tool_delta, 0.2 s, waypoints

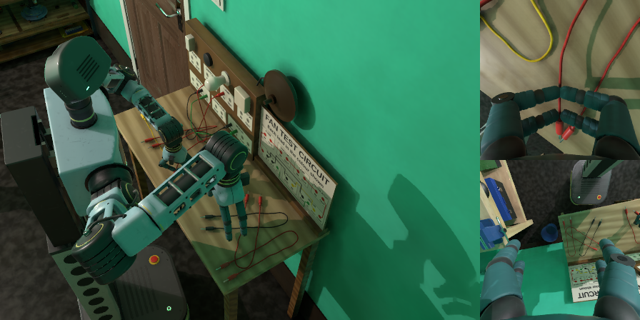R -15 946 618, 0 100 0, -37 0 93, 112, tips 19 -66 131, 19 66 131, -19 66 131, -19 -66 131. L -206 1362 1076, 1 100 8, 98 0 -18, 0, tips 19 6 109, 19 -6 109, -19 -9 109, -19 8 108. Base. Camera 1382, 1 77 63, 100 -2 0

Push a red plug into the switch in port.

R500500500 L547486473504496459500t500498499i500504498m500505497r500496498
